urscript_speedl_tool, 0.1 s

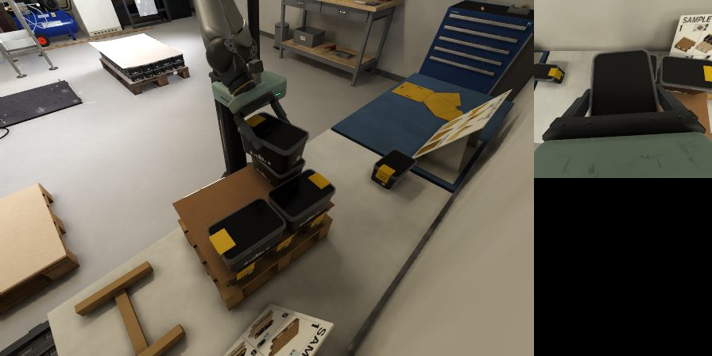R 16 370 511, 55 69 -46, -64 0 -77, 109. Base. Camera 1484, 0 73 69, 100 0 0

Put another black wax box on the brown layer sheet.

speedl(in_tool([-0.116, 0.212, -0.021, -0.39, 0.06, 0.43]), a=5)
rq_move(46)
set_base([0.000, 0.000, 0.00])
